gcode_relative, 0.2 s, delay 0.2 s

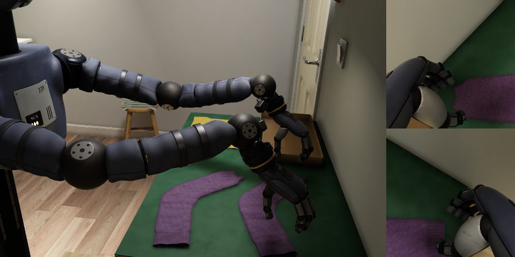R 764 -56 879, -1 0 -100, 100 -9 -1, 48, tips 15 15 124, 21 78 125, 4 79 125, -12 79 122, -27 81 110. L 769 249 879, -2 0 -100, -99 12 2, 48, tips 15 -16 125, 21 -78 126, 4 -79 126, -12 -79 122, -27 -82 110. Base. Camera 738 -728 1360, -24 89 -39, 96 27 1

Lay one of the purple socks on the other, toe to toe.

T1 G91 G1 X0.0 Y0.0 Z0.0 A0.0 B0.0 C0.0 S48.2
T2 G91 G1 X0.6 Y-0.4 Z0.1 A0.1 B0.0 C0.2 S47.8
